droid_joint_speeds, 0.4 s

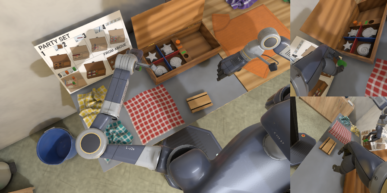R joints 81 83 -78 120 118 -79 -49, 314 -196 147, -1 0 -100, 3 100 0, 27, tips 15 18 124, 15 76 125, 7 44 74, -10 40 66, -21 39 59. L joints 45 96 -91 87 94 -52 3, 567 136 143, 0 0 -100, -77 63 0, 11, tips 16 -29 124, 15 -63 125, 7 -45 62, -10 -43 56, -22 -42 51. Torso joints 484. Base. Camera 162 301 946, 29 -14 -95, -47 -88 -1

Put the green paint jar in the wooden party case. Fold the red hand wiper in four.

[0.00, 0.00, 0.00, 0.00, 0.00, 0.00, 0.00, 0.72, 0.000, 0.000, 0.000, 0.000, 0.000, 0.000, 0.000, 0.000, 0.000, 0.000, 0.000, 0.000, 0.000, 0.000, 0.000, -0.25, 0.01, -0.01, 0.00, -0.12, -0.01, 0.19, 1.00, 0.000, 0.000, 0.000, 0.000, 0.000, 0.000, 0.000, 0.000, 0.000, 0.000, 0.000, 0.000, 0.000, 0.000, 0.000, 0.000, 0.000, 0.000, 0.000]
